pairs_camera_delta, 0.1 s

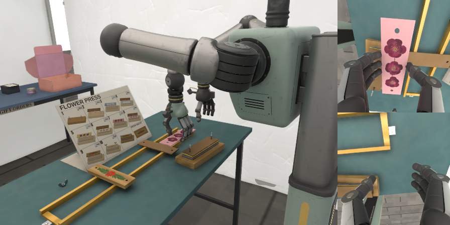R 179 15 1305, 5 94 34, 57 -31 76, 83, tips 0 -52 145, 23 50 147, 0 49 147, -23 49 147. L 37 94 1076, 5 95 30, -82 -13 56, 53, tips 0 37 145, 23 -35 146, 0 -35 146, -23 -35 146. Base. Camera 554, -3 -95 -32

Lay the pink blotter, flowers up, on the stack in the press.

R: position x=+0 y=+0 z=+0 grip=+1 thumb thumb_x=+0 thumb_y=+0 thumb_z=+0 index index_x=+0 index_y=+0 index_z=+0 middle middle_x=+0 middle_y=+0 middle_z=+0 ring ring_x=+0 ring_y=+1 ring_z=+0 | L: position x=+31 y=-7 z=+25 rotation rx=+0.5 ry=+5.4 rz=+1.7 grip=-15 thumb thumb_x=+0 thumb_y=-11 thumb_z=-2 index index_x=+0 index_y=+6 index_z=-1 middle middle_x=+0 middle_y=+6 middle_z=-1 ring ring_x=+0 ring_y=+5 ring_z=-1 | base forward=+0 left=+0 turn_left=+0.0
